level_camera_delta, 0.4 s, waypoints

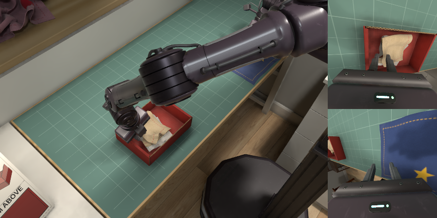R 369 886 1019, -40 85 -35, 54 53 66, 40. L -58 918 598, 20 95 24, 63 -31 71, 21. Base. Camera 979, 2 79 61, 100 -3 0

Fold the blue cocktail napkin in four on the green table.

R500500500 L497468493495500506500 B500500500
